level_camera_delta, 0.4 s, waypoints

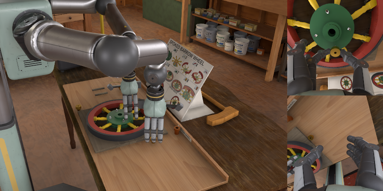R 37 660 892, 0 100 0, -10 0 -99, 64, tips 0 -42 145, 23 40 146, 0 40 146, -23 40 147. L -68 740 1189, -1 100 0, -14 0 99, 21, tips 0 21 145, 23 -78 145, 0 -18 146, -23 -79 145. Base. Camera 1587, 0 49 87, 100 0 0

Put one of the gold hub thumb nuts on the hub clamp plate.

R500500500500500500499t500499500i500500500m500500500r500500500 L499502499500500500485t500490497i500500500m500516494r500500500 B500500500
